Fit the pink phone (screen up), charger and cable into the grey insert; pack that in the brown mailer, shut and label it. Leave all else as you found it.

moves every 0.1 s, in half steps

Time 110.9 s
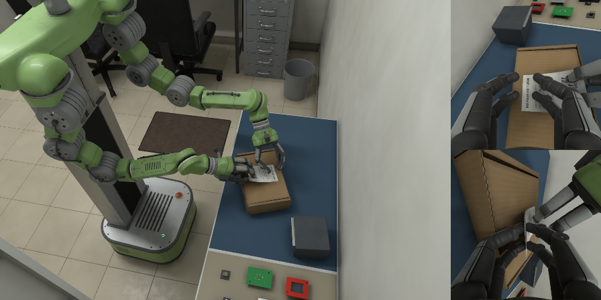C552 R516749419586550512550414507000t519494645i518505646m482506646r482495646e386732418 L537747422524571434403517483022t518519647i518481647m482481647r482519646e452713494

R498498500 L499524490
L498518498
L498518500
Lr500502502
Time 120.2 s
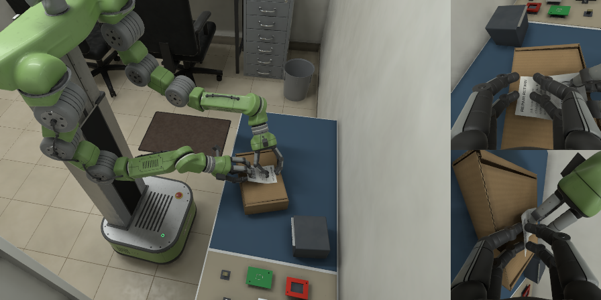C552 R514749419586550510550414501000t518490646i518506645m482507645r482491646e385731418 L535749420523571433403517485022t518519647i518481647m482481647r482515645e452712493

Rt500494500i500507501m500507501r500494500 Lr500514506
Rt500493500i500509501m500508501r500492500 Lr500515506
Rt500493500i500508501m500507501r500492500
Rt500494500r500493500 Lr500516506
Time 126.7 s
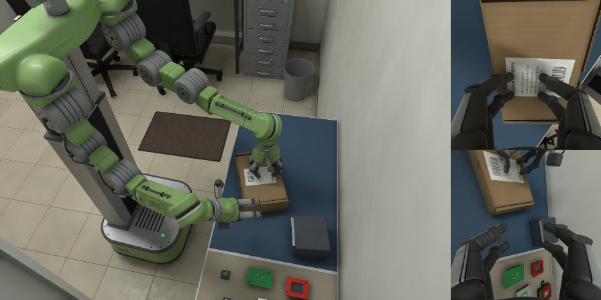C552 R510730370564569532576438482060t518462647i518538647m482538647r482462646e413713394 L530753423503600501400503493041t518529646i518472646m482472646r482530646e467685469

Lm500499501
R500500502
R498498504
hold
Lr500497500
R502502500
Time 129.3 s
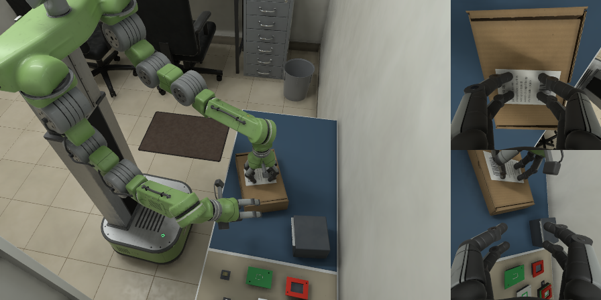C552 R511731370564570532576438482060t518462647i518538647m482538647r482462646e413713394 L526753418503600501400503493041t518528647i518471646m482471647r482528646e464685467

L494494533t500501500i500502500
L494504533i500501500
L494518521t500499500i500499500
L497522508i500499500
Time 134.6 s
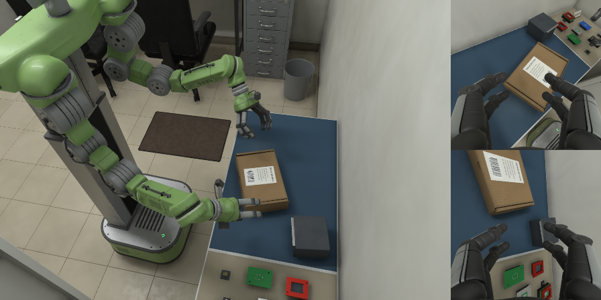C552 R511730370564570532576438482060t518462647i518538647m482538647r482462646e413713395 L524726450537571440422488438061t519538647i518462647m482462647r482538646e431708507

hold
hold
hold
hold
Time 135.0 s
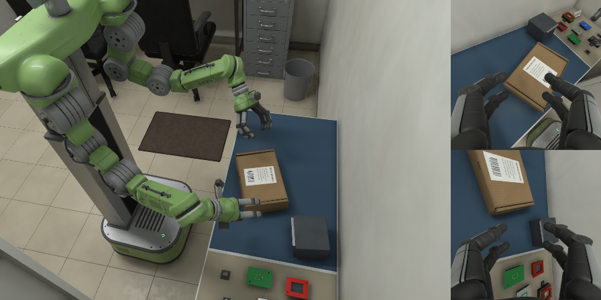C552 R511730370564570532576438482060t518462647i518538647m482538647r482462646e413713395 L524726450537571440422488438061t519538647i518462647m482462647r482538646e432708507

done
